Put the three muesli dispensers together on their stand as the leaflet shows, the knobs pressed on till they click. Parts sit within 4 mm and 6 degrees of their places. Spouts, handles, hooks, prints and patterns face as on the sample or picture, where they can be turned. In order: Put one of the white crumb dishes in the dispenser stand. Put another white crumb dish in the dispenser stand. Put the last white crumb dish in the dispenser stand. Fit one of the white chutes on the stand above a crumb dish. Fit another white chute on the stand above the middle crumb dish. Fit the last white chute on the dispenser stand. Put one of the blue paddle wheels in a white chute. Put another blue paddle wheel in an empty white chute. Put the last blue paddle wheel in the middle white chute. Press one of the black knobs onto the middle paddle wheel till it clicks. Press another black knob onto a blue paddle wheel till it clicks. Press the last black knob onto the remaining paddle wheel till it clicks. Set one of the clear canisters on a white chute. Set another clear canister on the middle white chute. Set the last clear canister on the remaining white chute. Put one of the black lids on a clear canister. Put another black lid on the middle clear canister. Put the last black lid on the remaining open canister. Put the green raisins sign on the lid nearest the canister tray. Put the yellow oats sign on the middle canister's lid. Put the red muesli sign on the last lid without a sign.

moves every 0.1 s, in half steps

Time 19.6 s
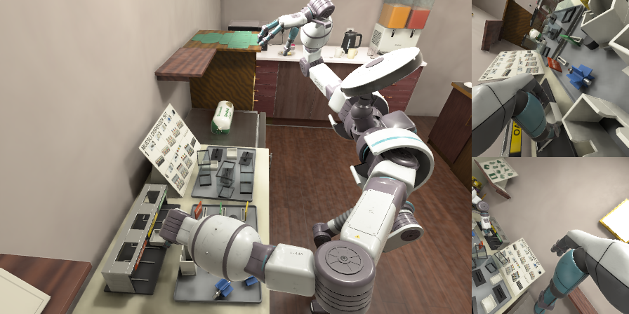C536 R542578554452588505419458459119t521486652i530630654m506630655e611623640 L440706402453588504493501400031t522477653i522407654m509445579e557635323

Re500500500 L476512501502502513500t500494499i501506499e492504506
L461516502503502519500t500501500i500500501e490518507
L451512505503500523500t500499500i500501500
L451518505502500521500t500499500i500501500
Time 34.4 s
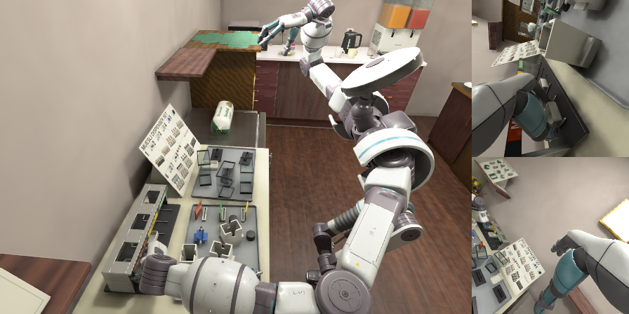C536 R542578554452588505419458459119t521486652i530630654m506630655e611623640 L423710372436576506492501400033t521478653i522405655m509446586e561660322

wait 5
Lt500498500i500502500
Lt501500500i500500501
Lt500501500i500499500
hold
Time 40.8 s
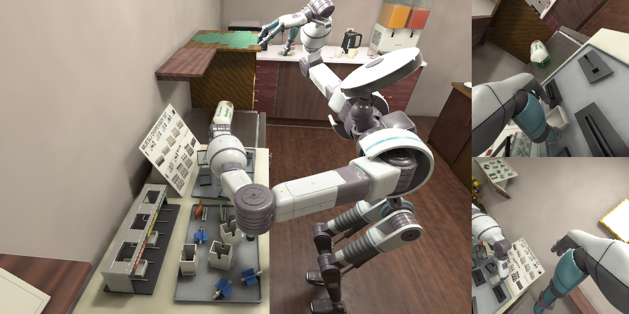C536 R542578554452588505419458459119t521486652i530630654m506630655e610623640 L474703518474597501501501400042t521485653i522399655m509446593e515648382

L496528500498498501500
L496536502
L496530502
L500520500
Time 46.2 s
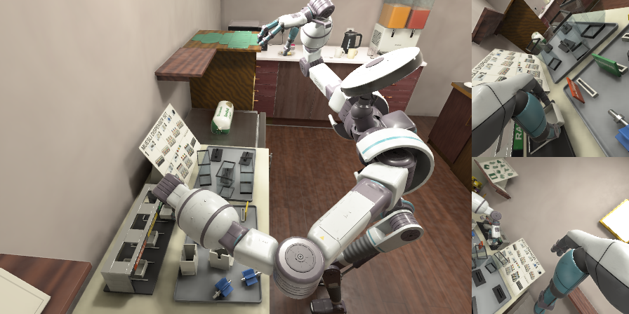C536 R542578554452588505419458459119t521486652i530630654m506630655e611623640 L441705433475597503493501400032t522478653i522408655m509444578e540654340

L494506501e497500504
hold
hold
hold
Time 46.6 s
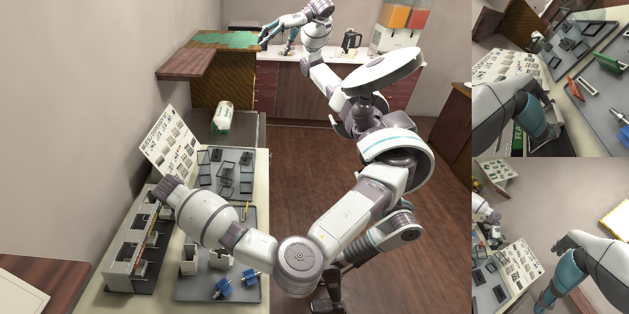C536 R542578554452588505419458459119t521486652i530630654m506630655e611623640 L441705433474597502493501400032t522478653i522408655m509444578e539654340

hold
hold
hold
hold
L494506501501500506500t500490499i501510499
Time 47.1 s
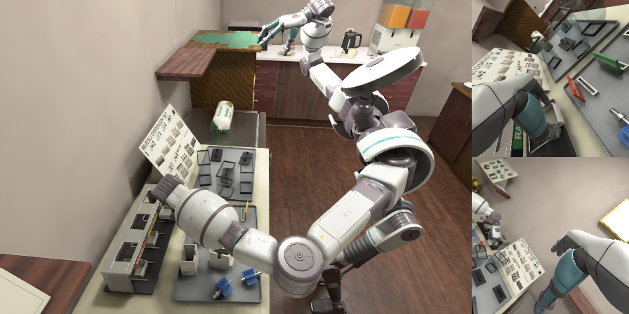C536 R542578554452588505419458459119t521486652i530630654m506630655e611623640 L441705433474597502493501400032t522478653i522408655m509444578e540654340

L485512501502500513500t499500500i500501500
L480518501500498518500t500501500i500499500
L477516503500498522500
L479512502502498526500t500499500i500501500
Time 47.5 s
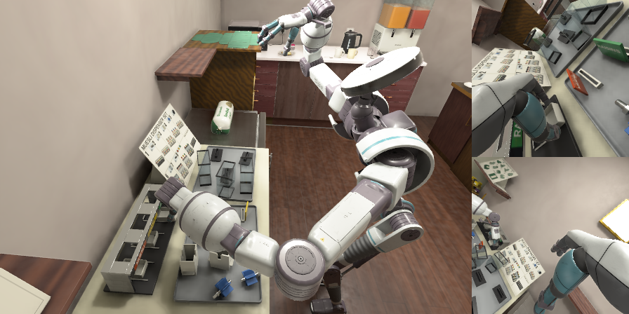C536 R542578554452588505419458459119t521486652i530630654m506630655e611623640 L437707433465594502494500400035t521480653i521406655m509444578e541656339

L482508500503500528500
L487506500503500528500t500496500i500503500m500502514
L485504501504500530500t500495499i500504499m500502511e518510482
L485506501504500530500t500495499m500501507e520508481
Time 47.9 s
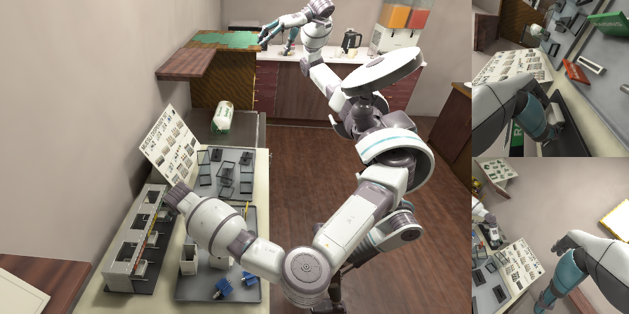C536 R542578554452588505419458459119t521486652i530630654m506630655e611623640 L432709433446584503495500400033t521479653i521406655m509446588e544659336

L483506502504500530500m500499499
L483504502501500524500m500500497
L481504503501500520500t500496500
L480502501
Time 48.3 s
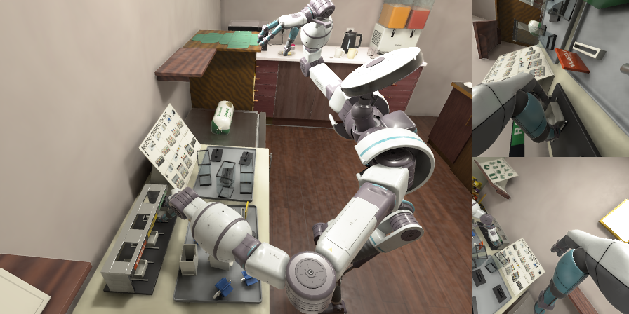C536 R542578554452588505419458459119t521486652i530630654m506630655e611623640 L428709434432573504494500400033t521479653i521406654m509446587e547661334

L480502501
L487502500
hold
L498500501
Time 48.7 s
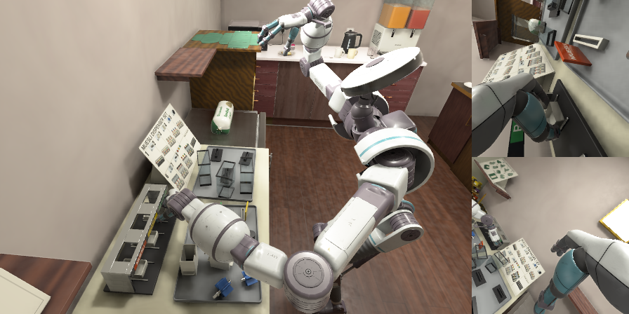C536 R542578554452588505419458459119t521486652i530630654m506630655e611623640 L426709434431572504494501400033t521479653i522406654m509446586e546662335

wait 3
Lt500498500i500502500
Lt499500500i500501500
Lt500501500i500499500
Li500499500
Lt500501500i500498500
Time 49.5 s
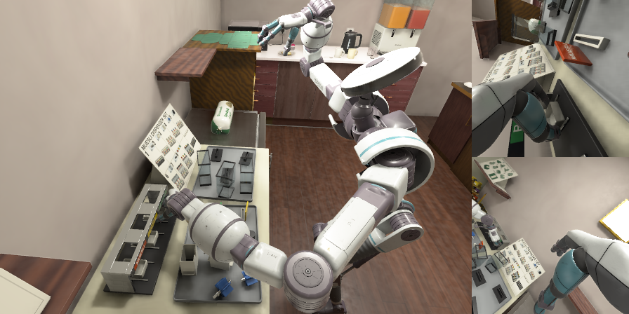C536 R542578554452588505419458459119t521486652i530630654m506630655e611623640 L425709434431572504494501400035t521481653i521405654m509446586e546662335

Lt500501500
Lt500505500i500495500
Lt500505500i500494500m500500503
Lm500500505
Lm500500505
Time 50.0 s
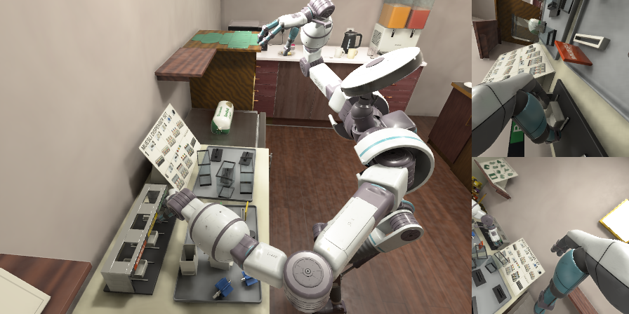C536 R542578554452588505419458459119t521486652i530630654m506630655e611623640 L425709434431572504494501400042t521485653i521400654m509446589e546662335

Lm500500504
Li500499500
L508496498
L522486495
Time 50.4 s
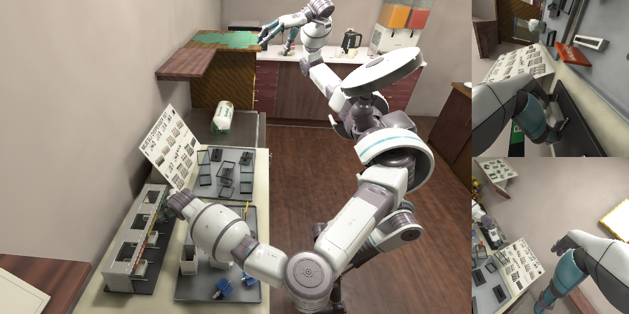C536 R542578554452588505419458459119t521486652i530630654m506630655e611623640 L426709434431572504494501400044t521486653i521398654m509446593e546662335

L539468494501500497500
L555450493500500491500
L560436495497500481500e515458477
L556428496497500472500e503452487
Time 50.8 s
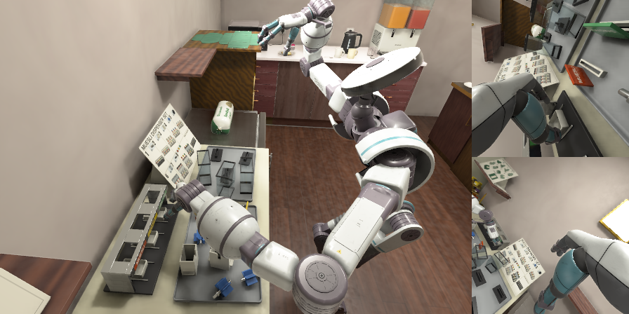C536 R543578554452588505419458459119t521486652i530630654m506630655e611623640 L438698432437578504495500400044t521486653i521398654m509446593e550656330

L546434497499500471500e497458495
L532452497499500476500
L519472497499502485500
L508488498498502492500
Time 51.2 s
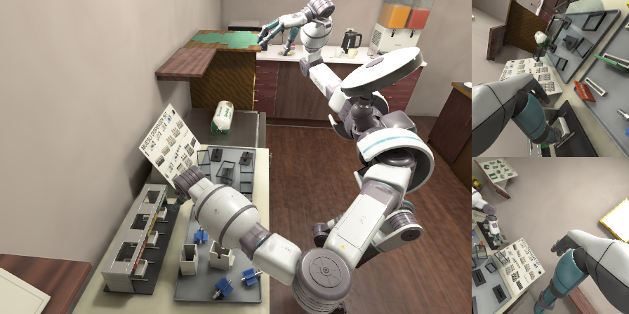C536 R542578554452588505419458459119t521486652i530630654m506630655e611623640 L444690432448586504494501400044t521486653i521398654m509446593e550650329

hold
hold
hold
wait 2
Lt500503500i501496501m499499505
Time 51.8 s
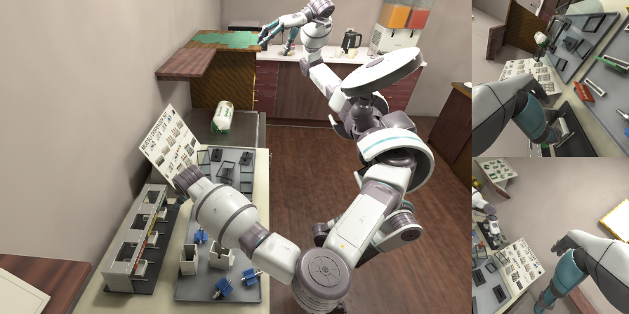C536 R542578554452588505419458459119t521486652i530630654m506630655e611623640 L444690432449586503494500400044t521486653i521398654m509446593e550650329

Lt500511501i504486502m499497525
Lt500521500i506480500m498471550
Lt500524498i509482499m500434554
Li508485498m501435536
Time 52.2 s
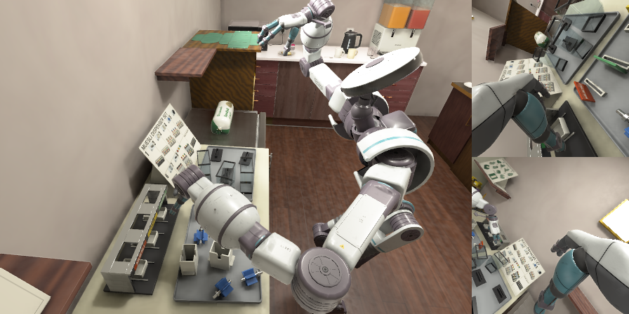C536 R542578554452588505419458459119t521486652i530630654m506630655e611623640 L444690432449586503494500400097t521508653i529377655m507405650e550650329

Lt500509498i506492499m503454513
Li503495499m502478501
hold
hold
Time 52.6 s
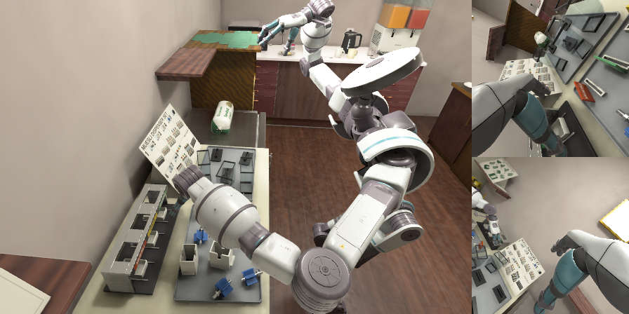C536 R542578554452588505419458459119t521486652i530630654m506630655e611623640 L444690432449586503494500400119t521514652i533370654m509371655e550650329

L514498493500494496500t500493502i500501501m500501500
L534496483501490488500t500489502i500505501m500505500
L557492471503484483500t500487502i500508501m500509500
L574492461503480479500t500488500i500510500m500510499
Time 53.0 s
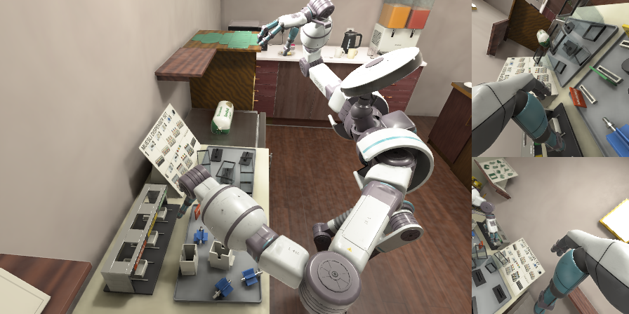C536 R542578554452588505419458459119t521486652i530630654m506630655e611623640 L453689428456590500503502400105t521502654i533377655m509377655e553648326

L583490456503478474500t500490500i500510500m500511500e553480458
L586492452504478471500t500491500i500510500m500511500e555478459
L586492452504476471500t500495500i500510500m500511500e560482459
L586496452506476472500t500495500i500511500m500511500e566486458
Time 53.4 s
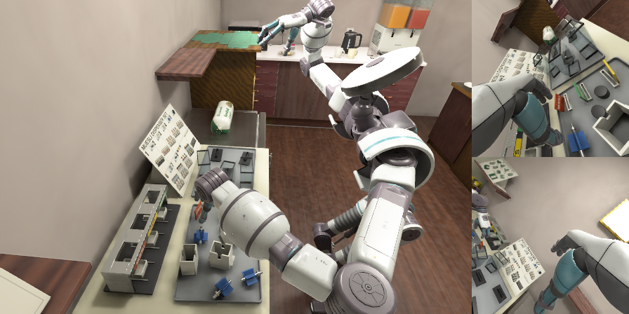C536 R542578554452588505419458459119t521486652i530630654m506630655e611623640 L471687418474597497520502402082t521492654i533390655m509391654e566645317

L586494452506476472500i500505500m500505500e569486459
L587496450506476472500t500497500i500505500m500504500e571488462
L585496451506478472500t500497500m500502500e575488462
L580500455507480474500
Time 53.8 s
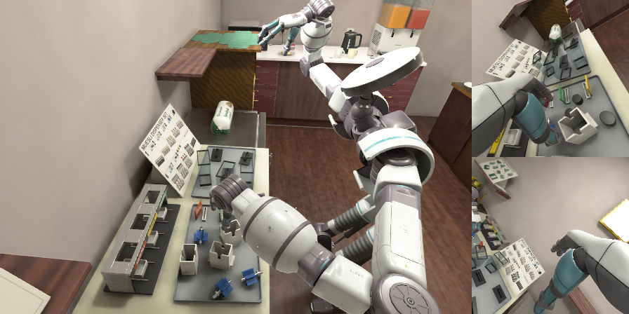C536 R542578554452588505419458459119t521486652i530630654m506630655e611623640 L490687408492600499536502407073t521489654i533396655m509396655e581642309

L558514469505486479500m500502500
L531522482503492487500t500501500m500501500
L510520493501496493500t500500499
Lt500497500i500502500m500501500
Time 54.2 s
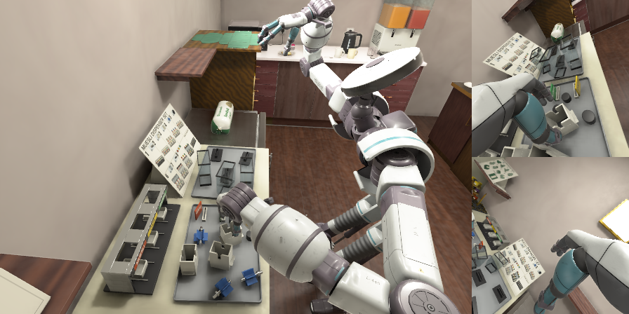C536 R542578554452588505419458459119t521486652i530630654m506630655e611623640 L496690405500600501542501409071t521489653i533397655m509397655e589642306

L500500500t500501500i501500500m500499500
Lt500499500
Lm500499500
hold
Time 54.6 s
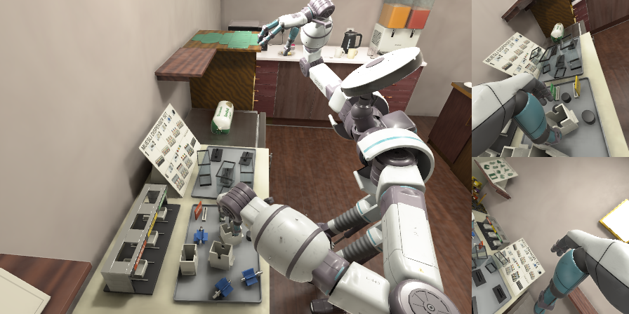C536 R542578554452588505419458459119t521486652i530630654m506630655e611623640 L497690405500600501542501409070t522487653i534397655m509396655e589642306

hold
hold
hold
L500516500t500496500i500504500m500504500
L500532500499500503500t500493500i500507500m500507500
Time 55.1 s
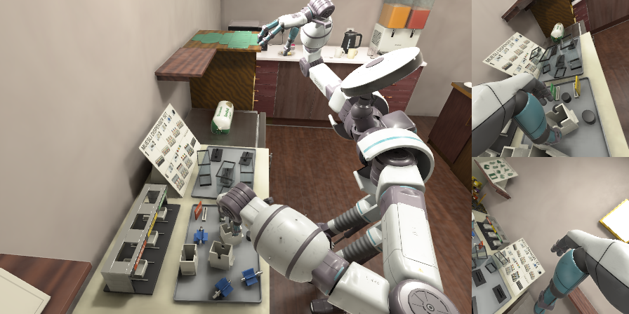C536 R542578554452588505419458459119t521486652i530630654m506630655e611623640 L496691405500600501541501409069t522487653i534397655m509397655e589642306

L500540500t500490500i500510500m500510500
L500536500t500489500i500511500m500511500
L500524500t500490500i500511500m500511500
Lt500491500i500510500m500510500
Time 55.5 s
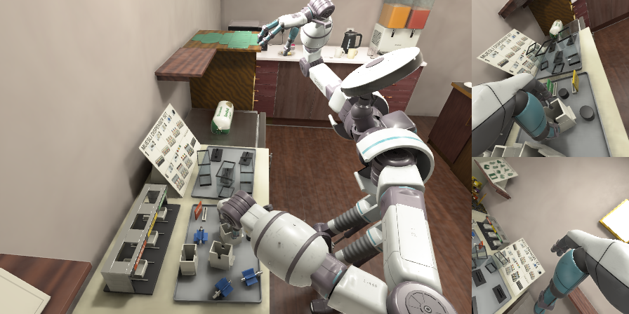C536 R542578554452588505419458459119t521486652i530630654m506630655e611623640 L496698405499600501541501409045t522475653i534410655m509410655e589644305

Lt500502500i500501500m500501500
Lt501487497i499506498m500506497
Lt502471492i498513496m499512495
Lt504459487i497519495m499518493
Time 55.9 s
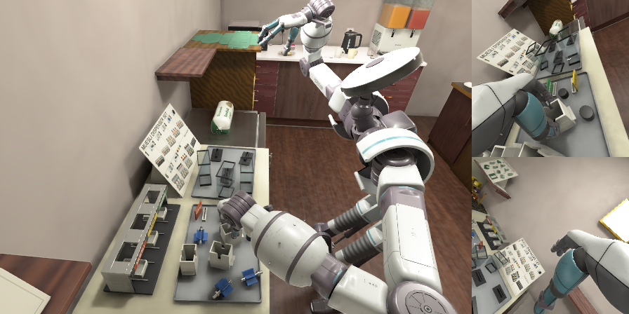C536 R542578554452588505419458459119t521486652i530630654m506630655e611623640 L496698405499600501541501409041t522474653i534412654m509412654e589644305

hold
Lt504461487i498521495m499521493
hold
hold
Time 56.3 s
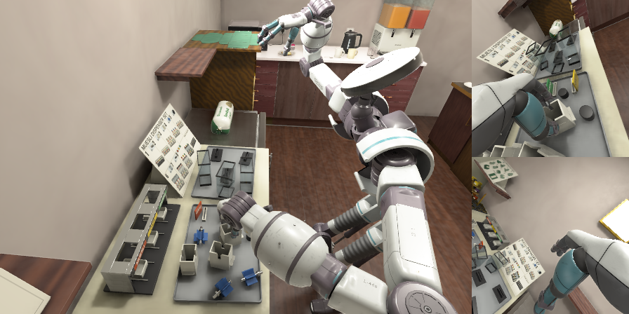C536 R542578554452588505419458459119t521486652i530630654m506630655e611623640 L496698405499600501541501409039t521472653i534413654m509412654e589644305

L498478501500498500500
L493456504500496500500
L474436511500488500500
L452426520501478502500
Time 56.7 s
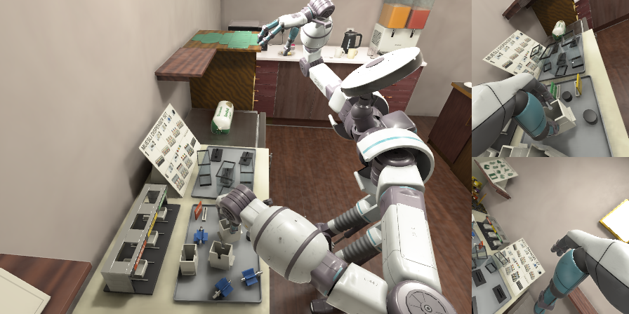C536 R542578554452588505419458459119t521486652i530630654m506630655e611623640 L494691406499600501545501411039t521472653i534414654m509412654e587643306

L433424527500468504500e448482522
L422430532500464504500e441482525
L417438535500462504500e435482531
L415446536501462506500
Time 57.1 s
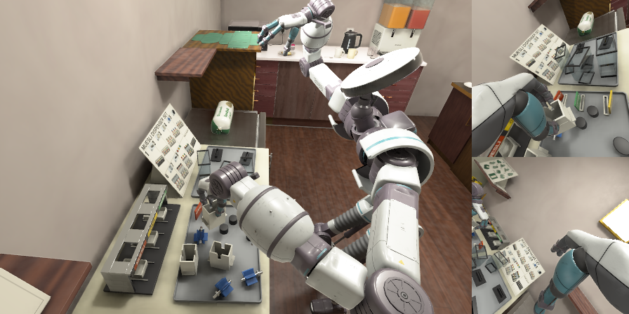C536 R542578554452588505419458459119t521486652i530630654m506630655e610623640 L479676412497600501565503424039t521472653i534414654m509412654e575639311

L412452538501462506500
L408462540501462506500
L403470540499462507500e423486552
L402476540499462507500e421482560
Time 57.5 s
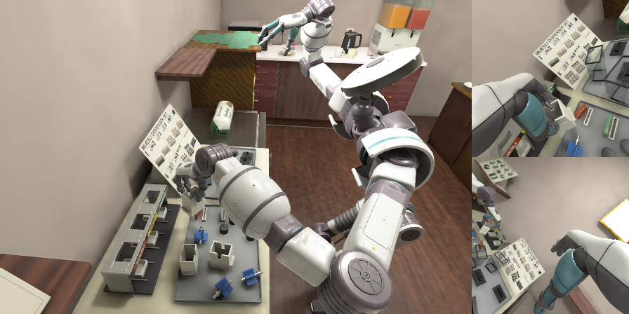C536 R542578554452588505419458459119t521486652i530630654m506630655e611623640 L460667419494600500583505444039t521472653i534414654m509412654e560637321

L401480543496462506500e421484565
L399482544496462506500e420484572
L399484544497462508500e422482577
L398484542499462507500e425482582
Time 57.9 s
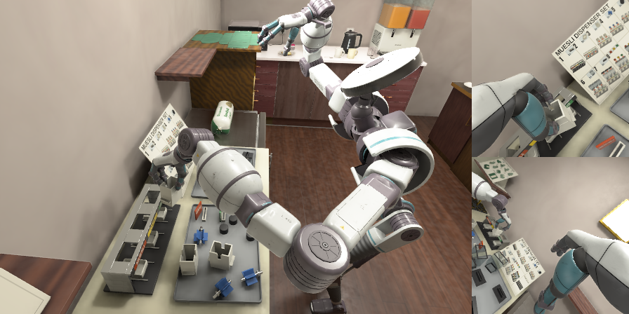C536 R542578554452588505419458459119t521486652i530630654m506630655e611623640 L439663428491600497595507469039t521472653i534414654m509412654e543633335

L400486541499462507500e426488589
L407494538496466506500e437490583
L433514527496478506500e456500560
L462526513499490507500e483508524
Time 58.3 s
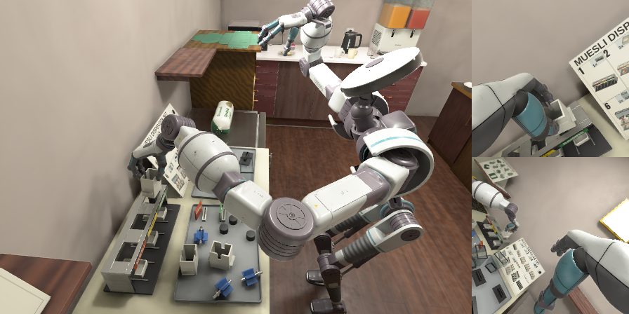C536 R542578554452588505419458459119t521486652i530630654m506630655e610623640 L421662435490599495599510491039t521472653i534414654m509412654e530631351

L487526500
hold
L501502497
hold
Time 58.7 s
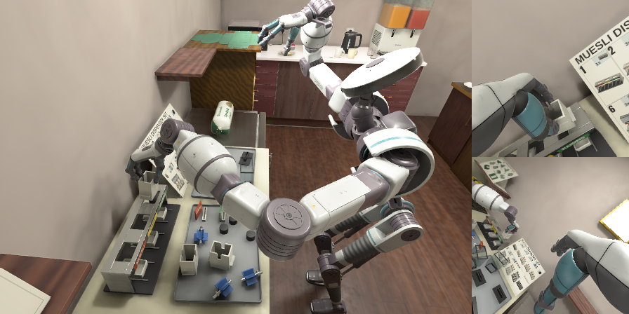C536 R543578554452588505419458459119t521486652i530630654m506630655e611623640 L419665435487599495599512492039t521472653i534414654m509412654e530632352

hold
hold
hold
hold
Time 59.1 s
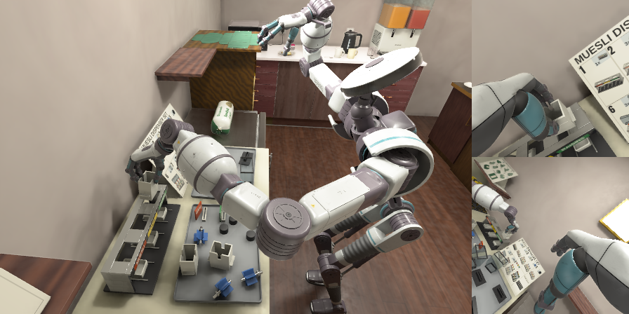C536 R542578554452588505419458459119t521486652i530630654m506630655e611623640 L419665435487599495599512492039t521472653i534414654m509412654e530632352

hold
hold
L502504499500496500500
L504508496500492500500
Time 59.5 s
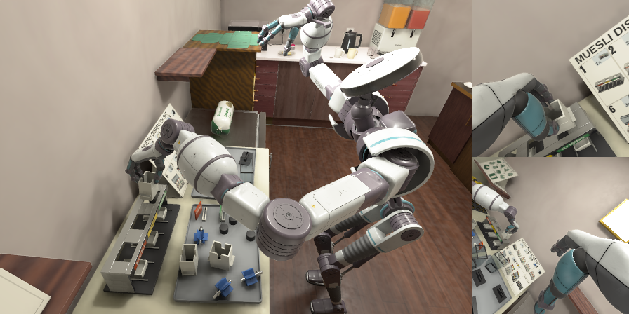C536 R542578554452588505419458459119t521486652i530630654m506630655e611623640 L419666435487599494599512494039t521472653i534414654m509412654e530632352

L508512494499492498500
L507510496499492498500
L506508499501496497500
L504504503503498496500
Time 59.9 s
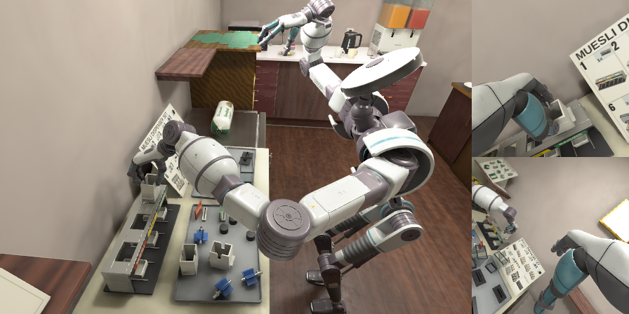C536 R542578554452588505419458459119t521486652i530630654m506630655e611623640 L421668434489599494599511498039t521472653i534414654m509412654e530633352

L498502501505500493500
L495504498506500490500
L493506495507500487500
L493506495505500488500
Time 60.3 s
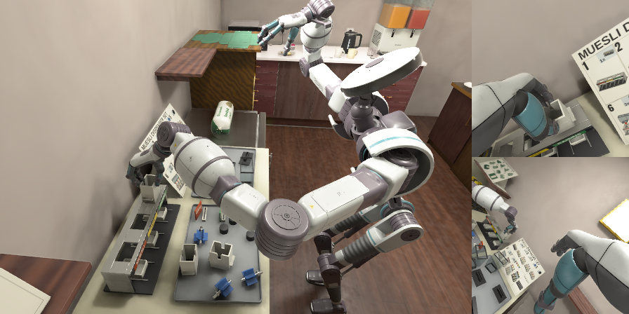C536 R542578554452588505419458459119t521486652i530630654m506630655e611623640 L420669434496600499600504499039t521472653i534414654m509412654e529634353

L493512495504500491500
L494520496504500494500t505460486
L496526497
L499524498
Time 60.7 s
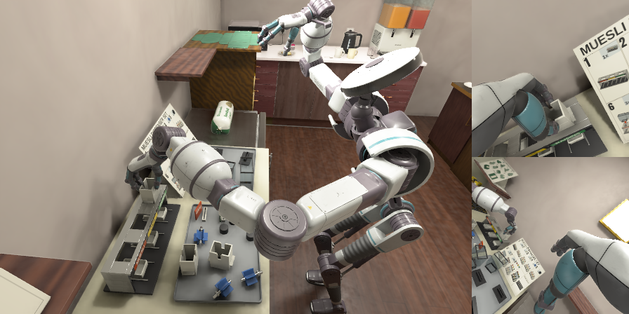C536 R542578554452588505419458459119t521486652i530630654m506630655e611623640 L419673433499600501600501499038t522472653i534414654m509412654e529636353

L499516498
hold
L500500500
hold
Lt504470491i498515496m499515495
Lt501490498i499505499m500505499
Lt500501500i500499500m500499500
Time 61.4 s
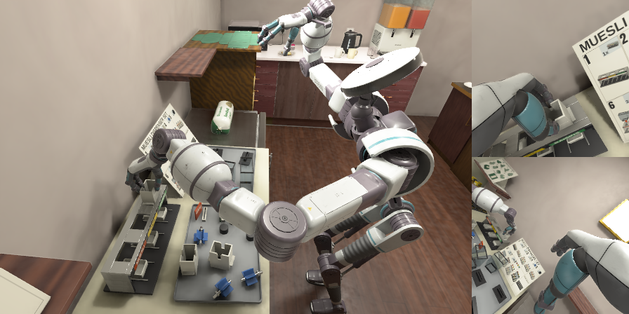C536 R542578554452588505419458459119t521486652i530630654m506630655e611623640 L419674433499600501600501499040t522473653i534413655m509412654e529637353

hold
Li500499500m500499500
Lt500500499
Lt500502500i500497500m500497500
Lt500506500i500493500m500493500
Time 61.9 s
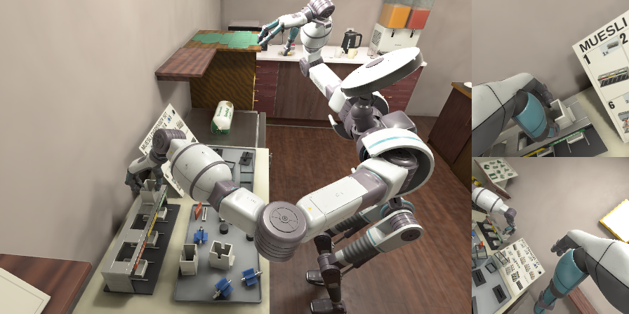C536 R542578554452588505419458459119t521486652i530630654m506630655e611623640 L419674433499600501600501499046t522476653i534410655m509409655e529637353

Lt500510501i500490500m500489500
Lt500510500i500489500m500489500
Lt500508500i500492500m500492500
Li500495500m500497500
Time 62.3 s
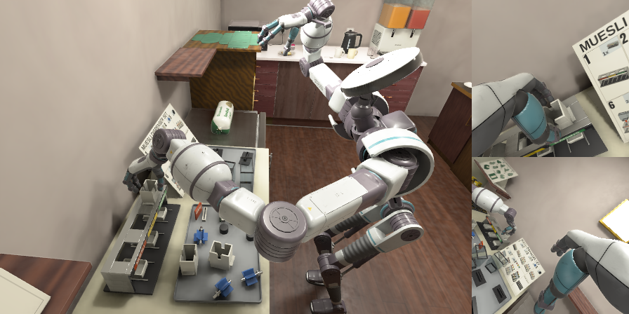C536 R542578554452588505419458459119t521486652i530630654m506630655e611623640 L419674433499600501600501499068t521486653i534398655m509397655e529637353

Lm500499500
hold
L500496500
L500478500
L504458498500502500500e502476499
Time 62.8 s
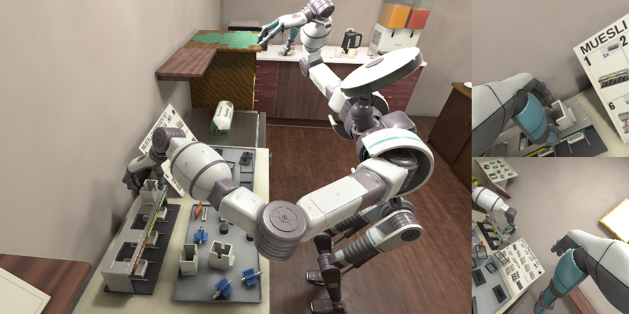C536 R542578554452588505419458459119t521486652i530630654m506630655e611623640 L419672433499600501600501499070t521488653i534397655m509397655e529636353

L516448487500512500500e513474482
L532452475500522500500e526482462
L546466463500530500500
L554480457500536500500
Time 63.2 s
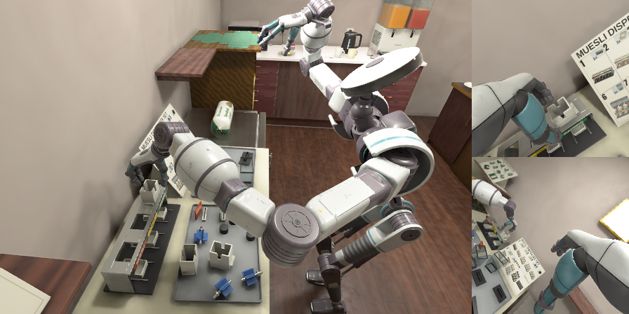C536 R542578554452588505419458459119t521486652i530630654m506630655e611623640 L426663428499600500598501482070t521488653i534397655m509397655e533633347

L557488453502540499500
L558494455501540497500
L559492457501538497500
L559492457502538499500e550504448
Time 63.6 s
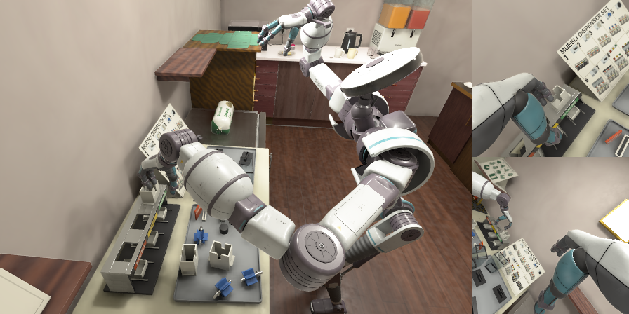C536 R542578554452588505419458459119t521486652i530630654m506630655e611623640 L438661419499600500590501456070t521488653i534397655m509397655e543635335

L561494456502540499500
L561496456501540497500
L559498457501540497500
L556500456499540498500
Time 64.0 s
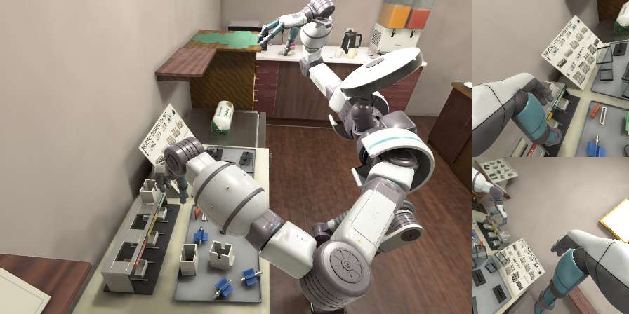C536 R542578554452588505419458459119t521486652i530630654m506630655e611623640 L450660410499600501574501432070t521488653i534397655m509397655e553637325

L557500458499540498500
L559500457501540497500
L557506458501540497500e541504470
L554512457501538497500
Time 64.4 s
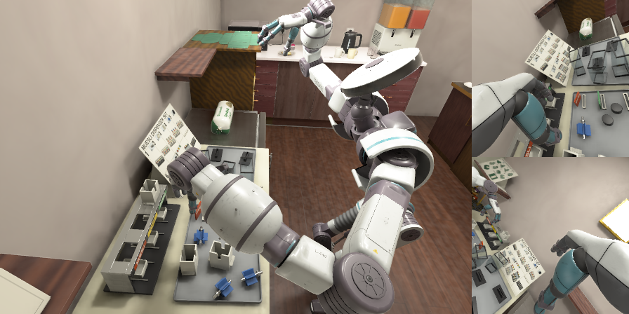C536 R542578554452588505419458459119t521486652i530630654m506630655e610623640 L462661402498600500552501415070t521488653i534397655m509397655e562638319

L554520460499538498500
L550526461499540498500
L547538465499540498500
L544544467501540497500
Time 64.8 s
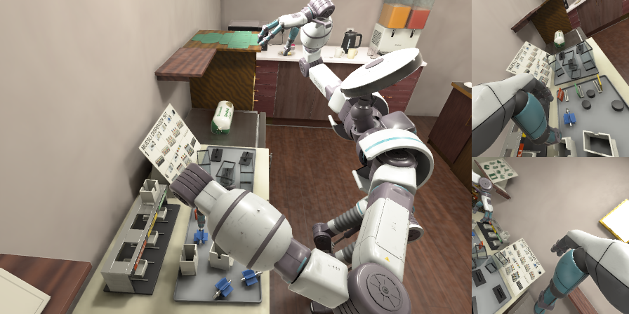C536 R542578554452588505419458459119t521486652i530630654m506630655e610623640 L472667394498600500527501404070t521488653i534397655m509397655e569641315

L544548467501540497500
L542552468499540498500
L542554468499540498500e518508491
L542556468499540498500
